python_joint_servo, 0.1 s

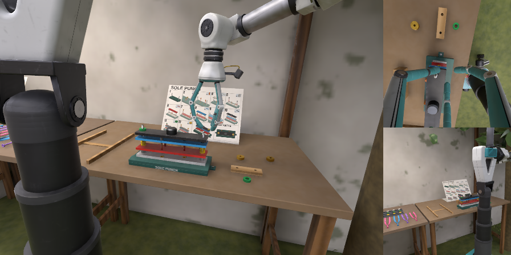R joints 55 91 -75 131 -104 75 78, 275 -339 176, 0 0 -100, -81 58 0, 37, tips 0 -25 199, 21 13 199, -21 12 199. Torso joints 488. Base. Camera -339 -275 351, 96 -1 -29, 0 -100 4
arm.servo_j([0.952, 1.591, -1.302, 2.294, -1.807, 1.303, 1.359])
arm.gripper.move(0.037)
arm.move_thumb(0.000, -0.025, 0.199)
arm.move_index(0.021, 0.013, 0.199)
arm.move_middle(-0.021, 0.012, 0.199)
torso.move(0.488)
base.move(0.000, 0.000, 0.000)

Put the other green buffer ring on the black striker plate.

arm.servo_j([0.954, 1.787, -1.420, 2.220, -1.760, 1.132, 1.247])
arm.move_index(0.021, 0.012, 0.199)
arm.move_middle(-0.021, 0.013, 0.199)
